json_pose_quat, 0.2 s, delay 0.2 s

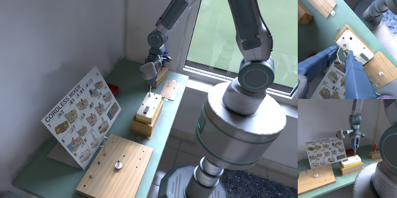R 443 -93 1016, 0 0 -100, -32 95 0, 27. Base. Camera 351 767 1661, 8 -75 -66, -97 -20 10
{"arm": {"position": [0.443, -0.093, 1.016], "rotation": [0.001, 0.161, -0.987, 0.000], "gripper": 0.027}, "base": [0.000, 0.000, 0.000]}

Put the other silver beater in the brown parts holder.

{"arm": {"position": [0.445, -0.093, 1.017], "rotation": [0.006, 0.100, -0.995, 0.000], "gripper": 0.000}}
